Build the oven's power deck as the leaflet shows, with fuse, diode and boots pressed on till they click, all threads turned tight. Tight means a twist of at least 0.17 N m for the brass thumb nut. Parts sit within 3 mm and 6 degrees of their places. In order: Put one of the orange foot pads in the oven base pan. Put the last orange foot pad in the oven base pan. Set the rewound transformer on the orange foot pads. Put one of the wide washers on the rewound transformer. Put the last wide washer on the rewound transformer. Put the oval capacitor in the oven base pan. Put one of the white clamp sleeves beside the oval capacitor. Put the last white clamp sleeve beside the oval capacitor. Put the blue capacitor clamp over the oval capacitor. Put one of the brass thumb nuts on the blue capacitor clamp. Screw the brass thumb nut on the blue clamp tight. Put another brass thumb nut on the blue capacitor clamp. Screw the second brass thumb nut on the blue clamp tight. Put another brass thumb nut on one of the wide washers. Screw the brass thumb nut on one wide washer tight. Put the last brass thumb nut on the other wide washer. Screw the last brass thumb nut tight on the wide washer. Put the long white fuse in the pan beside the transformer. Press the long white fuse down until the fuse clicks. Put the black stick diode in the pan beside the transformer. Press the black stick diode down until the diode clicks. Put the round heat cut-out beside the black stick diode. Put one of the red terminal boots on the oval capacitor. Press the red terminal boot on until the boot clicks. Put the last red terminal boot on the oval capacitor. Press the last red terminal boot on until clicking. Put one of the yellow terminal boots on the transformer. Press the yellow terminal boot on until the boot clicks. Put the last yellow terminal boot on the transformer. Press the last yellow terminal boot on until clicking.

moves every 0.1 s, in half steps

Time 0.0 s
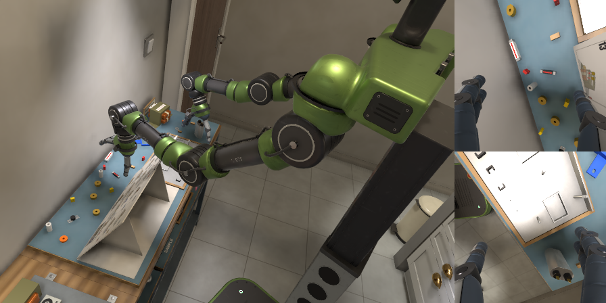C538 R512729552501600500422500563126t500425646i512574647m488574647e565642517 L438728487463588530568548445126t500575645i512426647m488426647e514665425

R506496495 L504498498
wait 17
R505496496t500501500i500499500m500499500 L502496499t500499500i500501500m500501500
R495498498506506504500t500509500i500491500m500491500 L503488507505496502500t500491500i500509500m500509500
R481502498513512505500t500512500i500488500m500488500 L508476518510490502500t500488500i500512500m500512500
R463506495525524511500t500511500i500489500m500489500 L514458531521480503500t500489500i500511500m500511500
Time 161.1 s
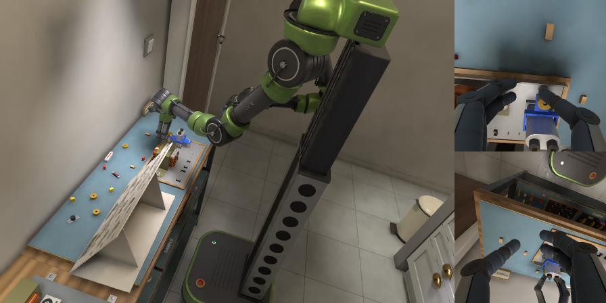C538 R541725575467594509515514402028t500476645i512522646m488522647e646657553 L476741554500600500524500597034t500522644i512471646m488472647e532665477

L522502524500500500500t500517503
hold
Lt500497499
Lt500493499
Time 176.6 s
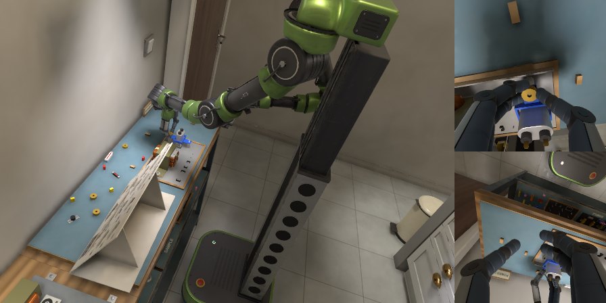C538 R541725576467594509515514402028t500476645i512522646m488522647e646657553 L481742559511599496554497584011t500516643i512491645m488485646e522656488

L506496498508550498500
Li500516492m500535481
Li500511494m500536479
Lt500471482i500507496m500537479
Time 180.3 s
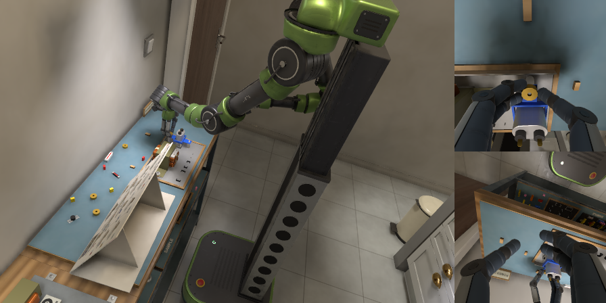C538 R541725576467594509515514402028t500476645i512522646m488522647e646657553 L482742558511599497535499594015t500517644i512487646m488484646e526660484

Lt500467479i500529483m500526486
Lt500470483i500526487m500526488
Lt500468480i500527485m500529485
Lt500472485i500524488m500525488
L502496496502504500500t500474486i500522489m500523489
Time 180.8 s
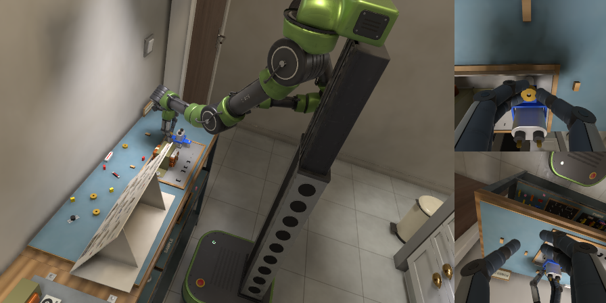C538 R541725576467594509515514402028t500476645i512522646m488522647e646657553 L482742559511599497535499594011t500515643i512490645m488485645e526660484

L504496496504526498500t500471483i500525487m500526487
L504498496506552498500t500468480i500527485m500529485
L504498498508568498500
L504496496508568498500
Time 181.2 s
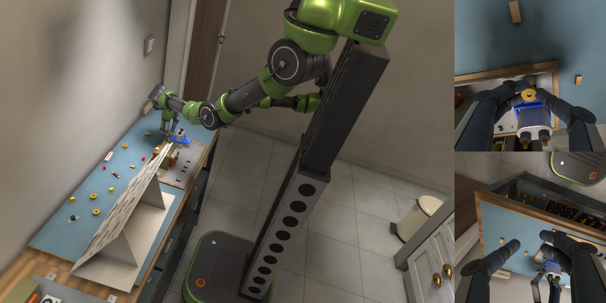C538 R541725576467594509515514402028t500476645i512522646m488522647e646657553 L482742559511599497552497585011t500515643i512490645m488485645e523657487

L504496496506550498500
L504496496
hold
L504496496502506498500
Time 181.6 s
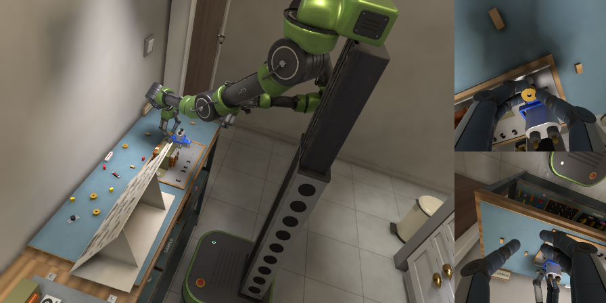C538 R541725576467594509515514402028t500476645i512522646m488522647e646657553 L482742559511599496568495573011t500516643i512490645m488485645e519653490

hold
hold
Lt500475487i500521490m500522490
Lt500491496i500508497m500508497
Lt500501500i500499500m500499500
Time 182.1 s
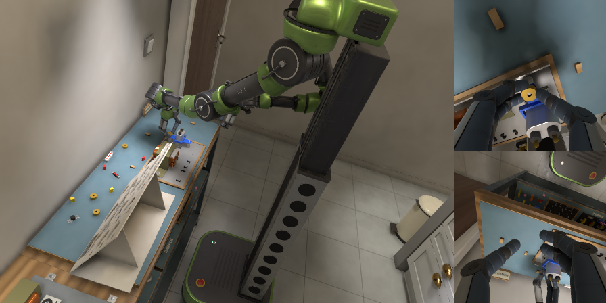C538 R541725576467594509515514402028t500476645i512522646m488522647e646657553 L482742559511599497569495573013t500517643i512488646m488485645e519652491

Lt500502500i500498500m500498500
Lt500503500i500498500m500497500
Li500498500m500497500
Lt500502500
Lt500500499i500499499
L502496496t500498500
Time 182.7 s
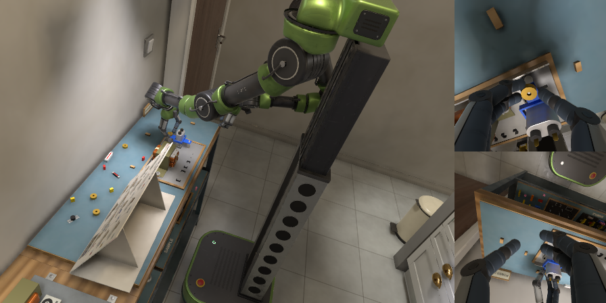C538 R541725576467594509515514402028t500476645i512522646m488522647e646657553 L482741558512599497569494572021t500520643i512485646m488481646e519652491

L500484496
L498470492498500500500t500498500i500501499
L490452474494500496500
L480442448488500492500i500501500
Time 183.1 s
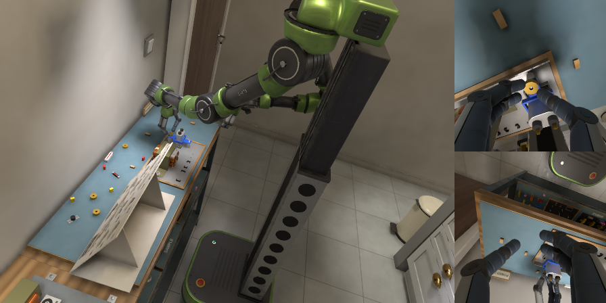C538 R541725576467594509515514402028t500476645i512522646m488522647e646657553 L481737557512599495569495572018t500518643i512485645m488480646e520654489

L463446410486500488500t500502501i500494501m500499500
L449456376484500484500t500504502m500498501
L439468352486498484500t500504502i500494501
L435478339490496486500t500504502m500498501
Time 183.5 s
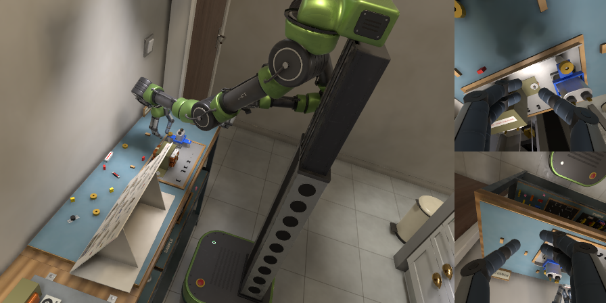C538 R541725576467594509515514402028t500476645i512522646m488522647e646657553 L474730539520597488568495573025t500521645i512479646m488479647e518656482

L433486335492494490500i500498501
L433490333496490492500m500499500
L435494333498488496500
L435496333500486498500
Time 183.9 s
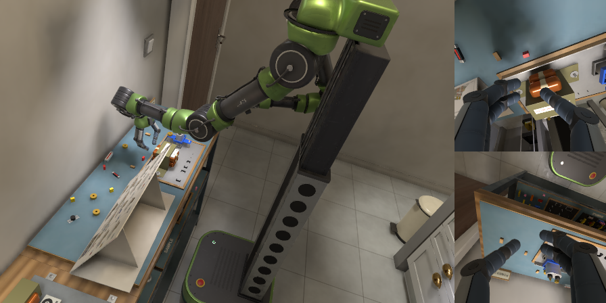C538 R541725576467594509515514402028t500476645i512522646m488522647e646657553 L463729514524596488564493576028t500523646i512478647m488478647e515659471

L435500333502486500500
L435500333502484504500
L435502333504482508500
L437502334506480512500
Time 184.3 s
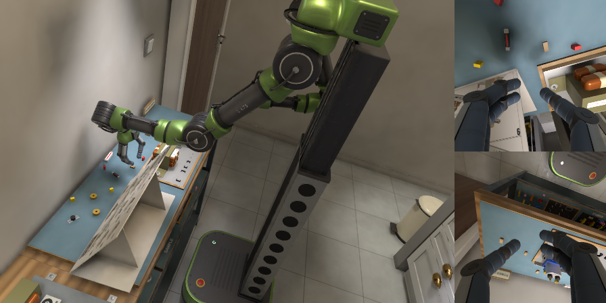C538 R541725576467594509515514402028t500476645i512522646m488522647e646657553 L453729489524597492557493581029t500523646i512478647m488478647e513661460

L437504334506480514500
L437508334506482514500
L437512336504482514500
L437518338504482518500
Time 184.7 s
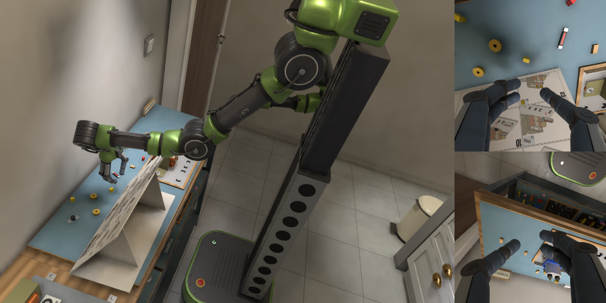C538 R541725575467594509515514402028t500476645i512522646m488522647e646657553 L443731463517599498549493587029t500523646i512478647m488478647e510660449

L441528346502482524500
L449542360502482526500
L461558392500486526500
L475568428500490520500
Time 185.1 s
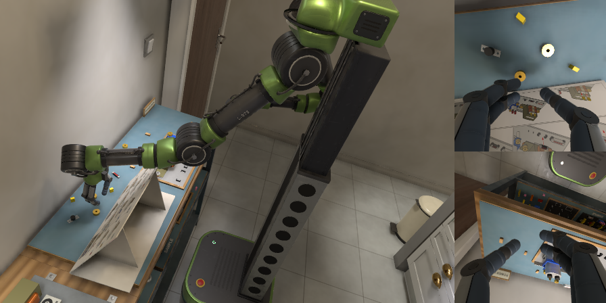C538 R541725575467594509515514402028t500476645i512522646m488522647e646657553 L435738443505600500542498591029t500523646i512478647m488478647e507658439

L488564462500496514500
L496550482
L500530494
hold
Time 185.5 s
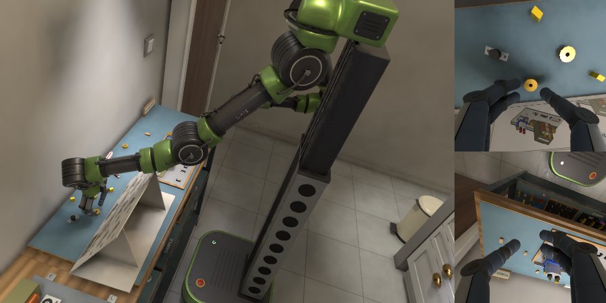C538 R541725575467594509515514402028t500476645i512522646m488522647e646657553 L433746440500600500541499591029t500523646i512478647m488478647e504655436

hold
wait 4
L502498502
L502498504
hold
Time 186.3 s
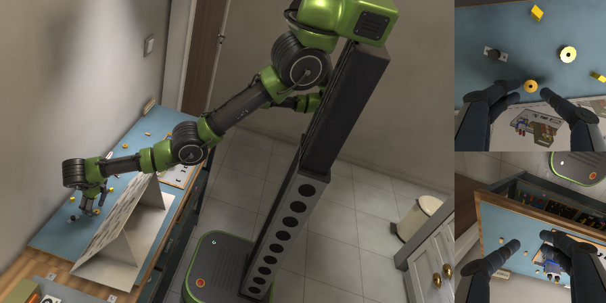C538 R541725575467594509515514402028t500476645i512522646m488522647e646657553 L433746440500600500541500591029t500523646i512478647m488478647e504655436

hold
hold
hold
L502510502
L504520502
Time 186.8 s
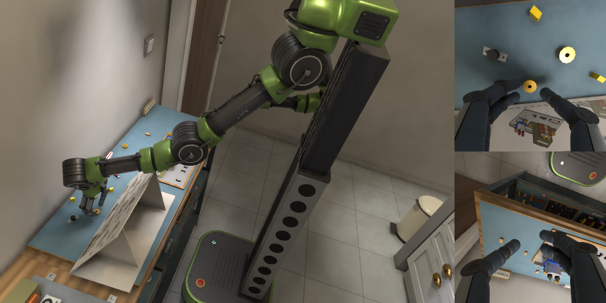C538 R541725575467594509515514402028t500476645i512522646m488522647e646657553 L433746440500600500541500591029t500523646i512478647m488478647e504655436

L504524502
L504522500
L504518500
L502514500
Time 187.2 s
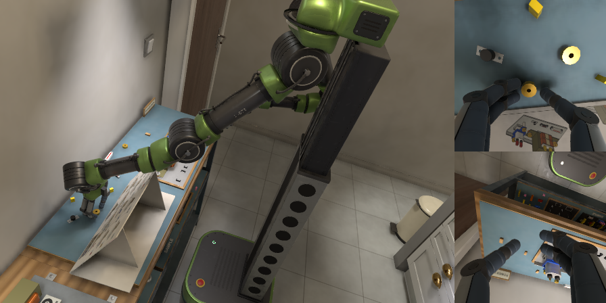C538 R541725575467594509515514402028t500476645i512522646m488522647e646657553 L434750440500600500541500591029t500523646i512478647m488478647e501653436

hold
hold
hold
Lt500496500i500504500m500504500
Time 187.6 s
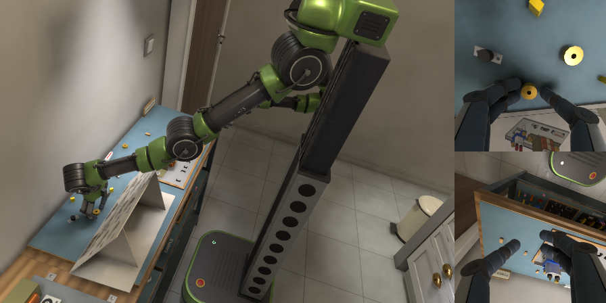C538 R541725575467594509515514402028t500476645i512522646m488522647e646657553 L434751440500600500541500591029t500523646i512478647m488478647e500651436

Lt500495500i500505500m500505500
Lt500495500i500505500m500505500
Lt500495500i500505500m500505500
Lt500494500i500505500m500505500
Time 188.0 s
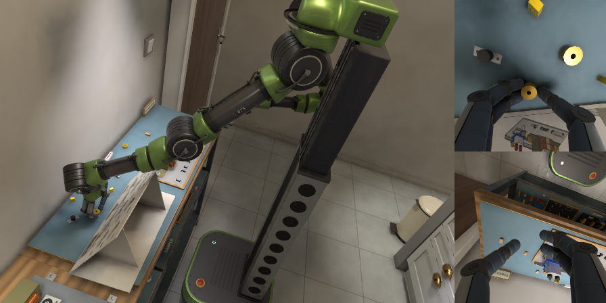C538 R541725575467594509515514402028t500476645i512522646m488522647e646657553 L434751440500600500541500591019t500519646i512482647m488483647e500651436

Lt500494500i500505500m500505500
Lt500496498i500503499m500503499
Lt500488494i500509496m500508496
Lt500480490i500514493m500514493
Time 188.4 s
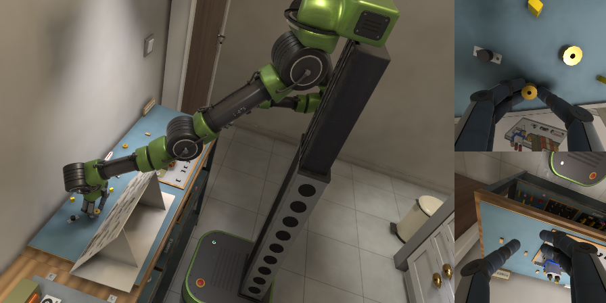C538 R541725575467594509515514402028t500476645i512522646m488522647e646657553 L434751440500600500541499591015t500517645i512485647m488485647e500651436

Lt500479490i500516493m500516493
Lt500481491
Lm500517493
Lt500482492
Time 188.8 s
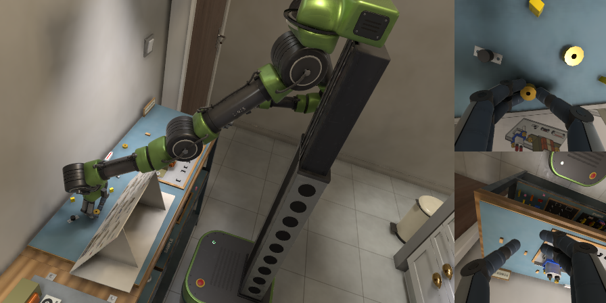C538 R541725575467594509515514402028t500476645i512522646m488522647e646657553 L434751440500600500541500591013t500515644i512485646m488485646e500651436

hold
hold
L502490500
L502478500
L502456502
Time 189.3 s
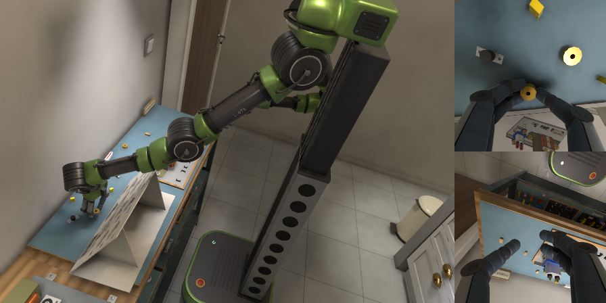C538 R541725575467594509515514402028t500476645i512522646m488522647e646657553 L433750440500600500541500591013t500515644i512485646m488485646e501652436

L506430504
L512394516498498500500
L526368534
L547368566498492500500
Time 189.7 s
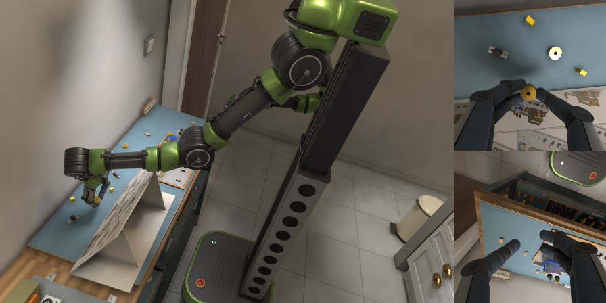C538 R541725575467594509515514402028t500476645i512522646m488522647e646657553 L435735443500600500540500592013t500515644i512485646m488485646e510660438

L569384599500486500500
L587414627500480500500
L597440645502478500500
L603464653502476500500
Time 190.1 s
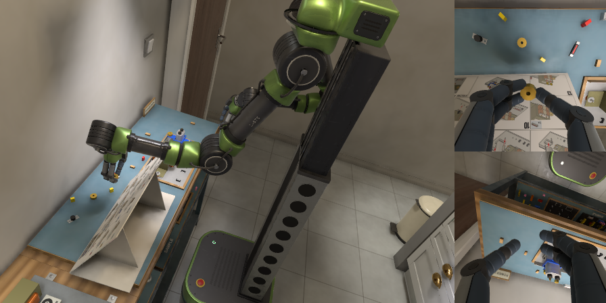C538 R541725575467594509515514402028t500476645i512522646m488522647e646657553 L447721461499600499531501595013t500515644i512485646m488485646e526669445

L605480657502478498500
L605490657502478498500
L603496657502480498500
L603500657502480500500
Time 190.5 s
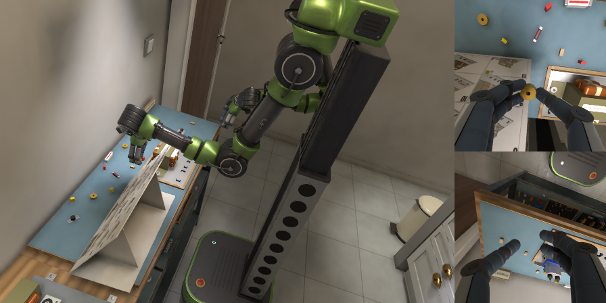C538 R541725576467594509515514402028t500476645i512522646m488522647e646657553 L462720485500600499520501598013t500515644i512485646m488485646e541673450

L603504657502482500500
L605508657502484500500
L605512655502486500500
L605514655502488500500
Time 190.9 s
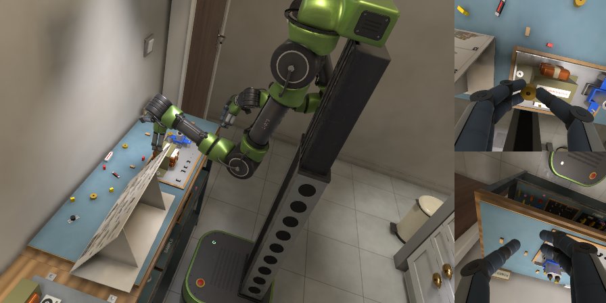C538 R541725576467594509515514402028t500476645i512522646m488522647e646657553 L478721509500600499511501599013t500515644i512485646m488485646e551675452

L603518655502490500500
L601522655502492500500
L601526655
L597532651
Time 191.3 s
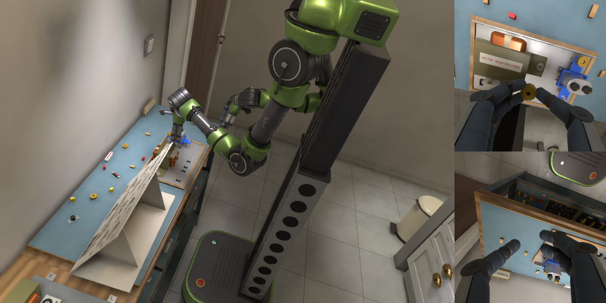C538 R541725576467594509515514402028t500476645i512522646m488522647e646657553 L493724533500600499507501600013t500515644i512485646m488485646e553675455

L591540641
L573552615
L555562584
L534560550
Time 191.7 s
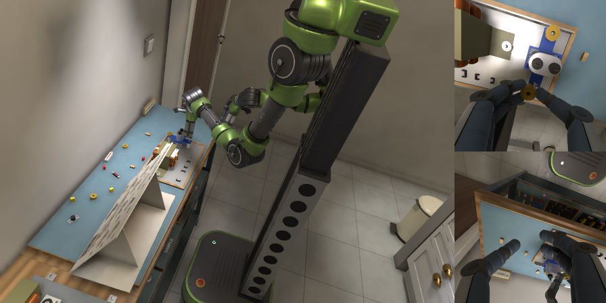C538 R541725576467594509515514402028t500476645i512522646m488522647e646657553 L504732551500600499507501600013t500515644i512485646m488485646e552674462

L518550524t500483493m500518492
L506532508
hold
hold
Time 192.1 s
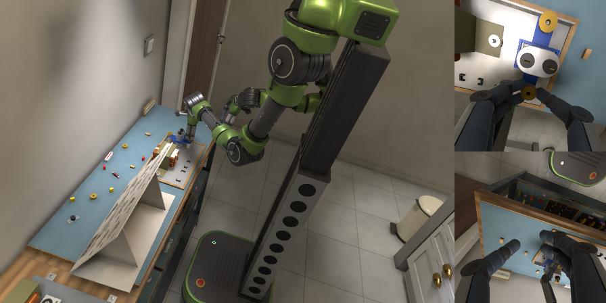C538 R541725576467594509515514402028t500476645i512522646m488522647e646657553 L505737553500600500507500600013t500515644i512486646m488485646e551674463

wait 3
L502498498
L502500498502500500500
L502502496
L502506496
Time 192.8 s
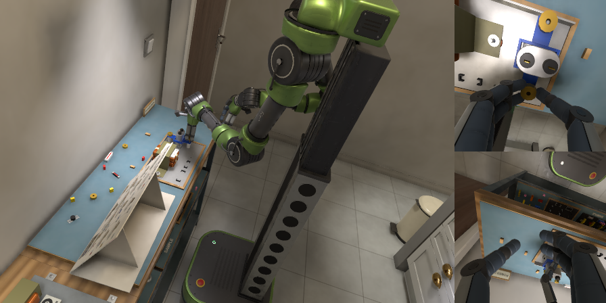C538 R541725576467594509515514402028t500476645i512522646m488522647e646657553 L506738553500600500507500600013t500515644i512486646m488485646e551674463

L502508496
L502508498
L500508498
L500508500
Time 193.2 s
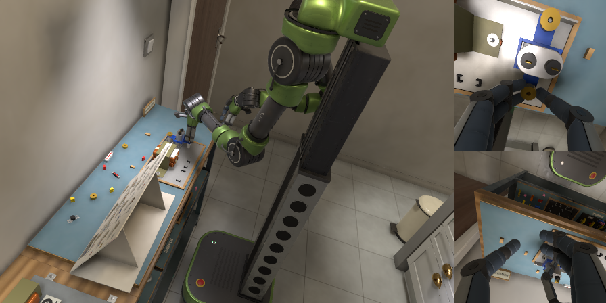C538 R541725576467594509515514402028t500476645i512522646m488522647e646657553 L506739552500600500507500600013t500515644i512486646m488485646e551674463

L500508498
L502506498
L502504498
hold
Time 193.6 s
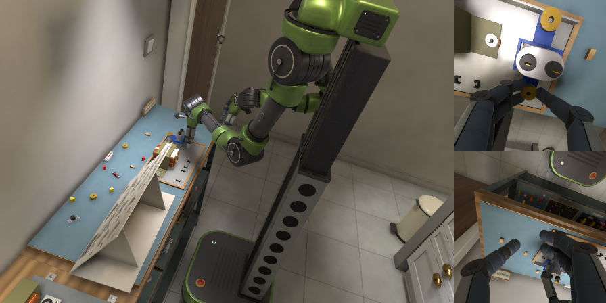C538 R541725576467594509515514402028t500476645i512522646m488522647e646657553 L505740553500600500507500600013t500516645i512486646m488485646e551674463

hold
hold
L504500498500516500500t500488496i500510496m500512495
L504500498500532500500i500511496
L504500498502544500500t500486495i500512495m500513495
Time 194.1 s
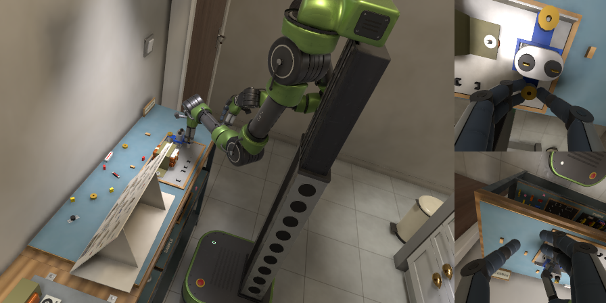C538 R541725576467594509515514402028t500476645i512522646m488522647e646657553 L506740552500600500513500599014t500517645i512486646m488486645e551674464

L502500498502544500500t500489496i500510497m500510497
L502500500502532500500t500496499i500503499m500503499
Lt500501500i500499500m500499500
L502500500500508500500t500502500i500498500m500498500
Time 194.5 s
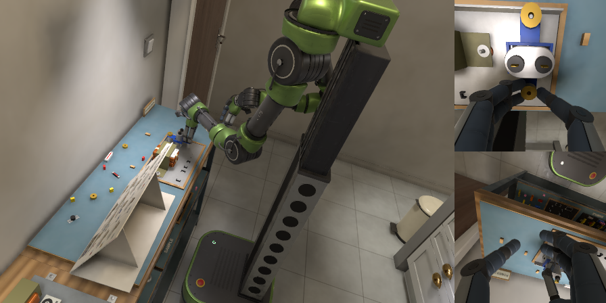C538 R541725576467594509515514402028t500476645i512522646m488522647e646657553 L506740553500600501531499595016t500517645i512484646m488485646e549673465

Lt500503500i500497500m500497500
Lt500504500i500497500m500496500
Lt500510500i500489500m500488500
Li500488500
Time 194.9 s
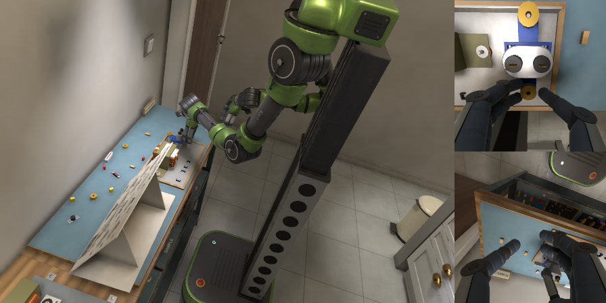C538 R541725576467594509515514402028t500476645i512522646m488522647e646657553 L506741553500600501533499595026t500522645i512479646m488480646e549673465

Li500492500
Lt500503500i500497500m500497500
L500498496500498502500m500499501
L502498488504490512500
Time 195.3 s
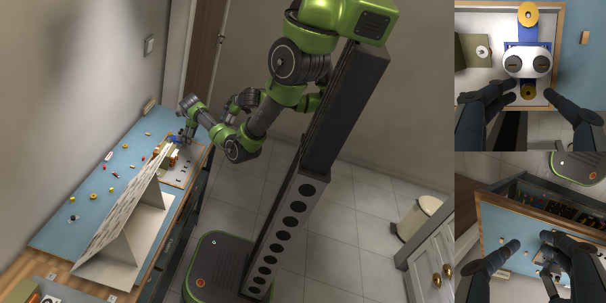C538 R541725576467594509515514402028t500476645i512522646m488522647e646657553 L506741553500600501533499595040t500529645i512472646m488472646e549673465

L502496480506482522500
L500496474506484522500
L498496470
L502496470500496500500
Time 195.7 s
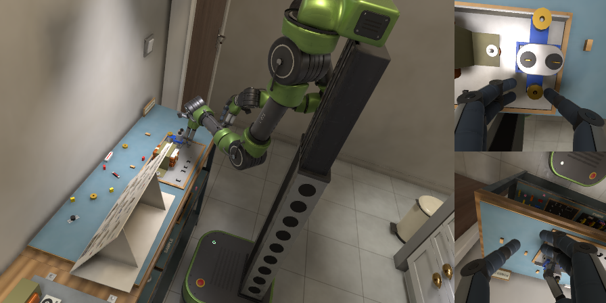C538 R541725576467594509515514402028t500476645i512522646m488522647e646657553 L505740550490599503525500597041t500529645i512472646m488472647e554675459

L510498470496498486500
L518500466494498480500
L520500460494500480500t500495499
L508502452t500493499
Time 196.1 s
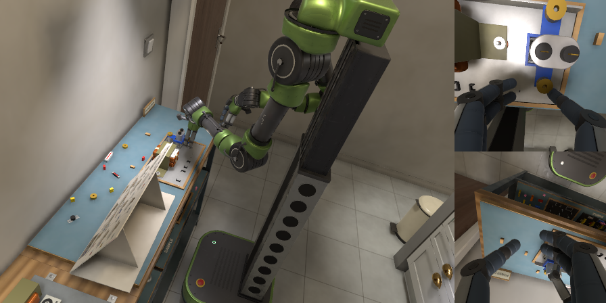C538 R541725576467594509515514402028t500476645i512522646m488522647e646657553 L508740546497600501524500597046t500534646i512472646m488472647e554675458

L490500452498500496500t500492499
L476500472504500510500t500493499
L472500500506500522500t500495499
L472500518508500530500t500501500
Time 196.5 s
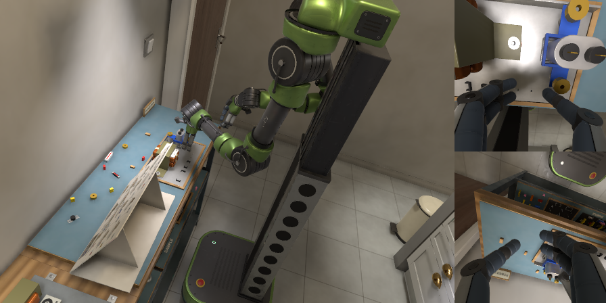C538 R541725575467594509515514402028t500476645i512522646m488522647e646657553 L505740540496600502525499597037t500526645i512472646m488472647e556675455

L474500526508500532500
L472498534508500528500t500507502
L476500542506498522500t500511503
L492502550t500514503
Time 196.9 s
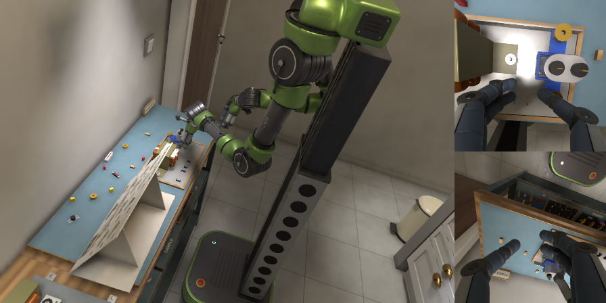C538 R541725575467594509515514402028t500476645i512522646m488522647e646657553 L501740544481598505525500597030t500518643i512472646m488472647e556675454

L512504550t500517504
L530504528498500490500t500518503
L536502500494502478500t500513502
L532496480492500470500t500500499
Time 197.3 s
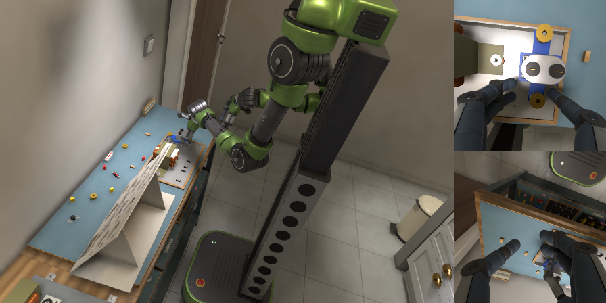C538 R541725576467594509515514402028t500476645i512522646m488522647e646657553 L503741550482598505524500597047t500536647i512472646m488472647e555675458

L528496472492500468500t500494499
L526496466494500472500t500493499
L522498462494500478500t500493499
L506500454t500492499
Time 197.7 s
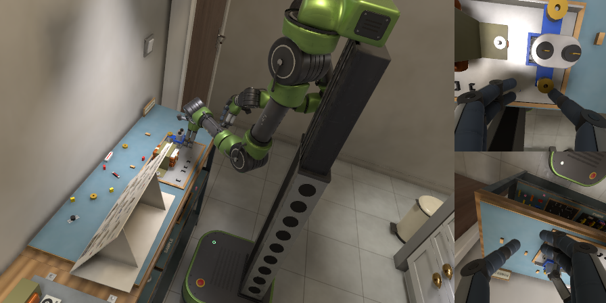C538 R541725576467594509515514402028t500476645i512522646m488522647e646657553 L508740545497600501524499597046t500535646i512472646m488472647e554675457

L490500454498500496500t500491499
L476500474502500510500t500493499
L472500498506500522500
L472500518508500530500t500501500
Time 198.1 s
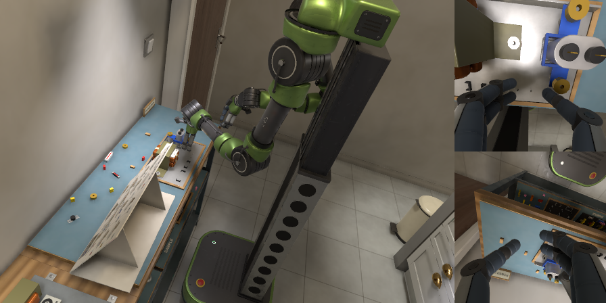C538 R541725575467594509515514402028t500476645i512522646m488522647e646657553 L505740541496600501524500597037t500526645i512472646m488472647e556675455

L474500526508500532500t500503501
L472500534508500530500t500507501
L476500542506500524500t500511502
L492502550t500514503
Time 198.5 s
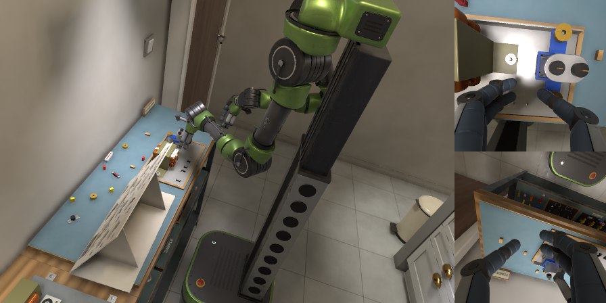C538 R541725575467594509515514402028t500476645i512522646m488522647e646657553 L501740544480598505525500597030t500519643i512472646m488472647e557676454

L512502550502500504500t500517504
L528502530498500490500t500519504
L534502502494500478500t500514502
L524498488t500501500
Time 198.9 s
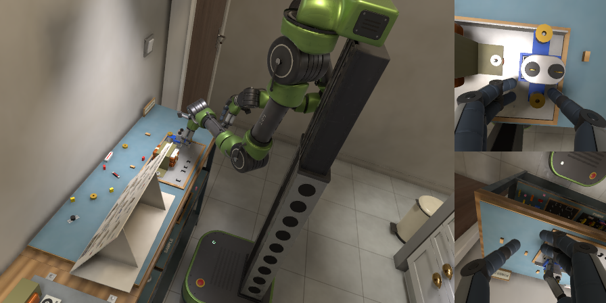C538 R541725576467594509515514402028t500476645i512522646m488522647e646657553 L503741550482598505525500597048t500536647i512472646m488472647e555675458

L514498486496500486500t500494499
Lt500492499
L502498496
Lt500494499
